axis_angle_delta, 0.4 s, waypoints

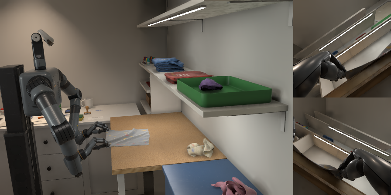R 394 -102 845, 93 27 -25, 24 7 97, 0, tips 15 43 124, 24 50 125, 6 47 125, -13 48 121. L 400 148 848, 96 -13 -24, -24 5 -97, 0, tips 16 -47 123, 24 -54 126, 6 -48 125, -13 -48 121. Base. Camera 426 -1634 1463, 14 97 -22, 99 -15 -4

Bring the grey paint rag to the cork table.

right position: -0.5 0.0 0.2; thumb: 0.2 -0.7 -0.1; index: 0.1 1.1 0.0; middle: 0.0 1.8 0.2; ring: -0.2 2.0 0.2
left position: -0.6 0.0 0.1; rotation: -0.95 -0.29 0.11 0.1; thumb: 0.1 0.9 0.0; index: 0.1 -0.8 0.0; middle: 0.0 -1.6 0.0; ring: -0.2 -2.0 0.2
base: 0.0 0.0 0.0
